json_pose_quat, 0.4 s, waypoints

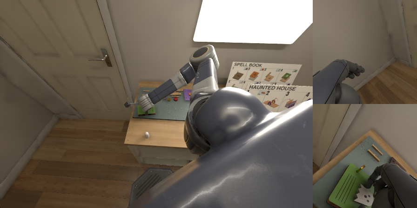R 453 -279 30, -2 0 -100, 80 -61 -2, 23, tips 16 18 107, 17 68 108, 6 45 63, -10 43 55, -22 42 51. L 310 393 299, 35 -11 -93, -84 -48 -25, 96, tips 15 12 123, 21 -106 124, 4 -106 125, -13 -107 122, -28 -104 102. Base. Head -41 52. Camera 89 -50 630, 46 -41 -79, -66 -75 0
{"right": {"position": [0.453, -0.279, 0.030], "rotation": [0.004, -0.896, -0.444, 0.010], "gripper": 0.023, "thumb": [0.016, 0.018, 0.107], "index": [0.017, 0.068, 0.108], "middle": [0.006, 0.045, 0.063], "ring": [-0.010, 0.043, 0.055], "little": [-0.022, 0.042, 0.051]}, "left": {"position": [0.310, 0.393, 0.299], "rotation": [0.042, -0.840, 0.509, -0.181], "gripper": 0.096, "thumb": [0.015, 0.012, 0.123], "index": [0.021, -0.106, 0.124], "middle": [0.004, -0.106, 0.125], "ring": [-0.013, -0.107, 0.122], "little": [-0.028, -0.104, 0.102]}, "base": [0.000, 0.000, 0.000], "head": [-0.720, 0.902]}

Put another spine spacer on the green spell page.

{"right": {"rotation": [0.003, -0.899, -0.437, 0.010], "gripper": 0.028, "thumb": [0.016, 0.017, 0.106], "index": [0.016, 0.077, 0.107], "middle": [0.006, 0.044, 0.073], "ring": [-0.010, 0.041, 0.063], "little": [-0.021, 0.039, 0.057]}, "left": {"position": [0.310, 0.392, 0.299]}, "head": [-0.706, 0.901]}
